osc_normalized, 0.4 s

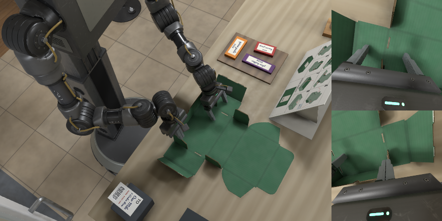R 451 -154 92, 29 -5 -96, -17 -99 0, 0. L 536 60 18, 39 -6 -92, -16 -99 0, 96. Base. Camera 712 -603 1265, -27 39 -88, 89 44 -8

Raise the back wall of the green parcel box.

[0.295, -0.060, 0.090, -0.013, -0.152, -0.002, 0.91, -0.002, 0.000, -0.003, -0.007, -0.017, -0.001, -0.74, 0.000, 0.000, 0.000]
